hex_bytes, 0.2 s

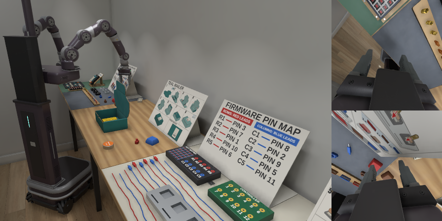R -332 453 1927, -1 100 1, 99 1 -12, 59. L -898 452 2110, -1 100 0, 93 1 -36, 71. Base. Camera 1396, 0 34 94, 100 -1 0

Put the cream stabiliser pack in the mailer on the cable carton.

7AFA4C8167EE7EE76167A8008008008008008003E8800800800
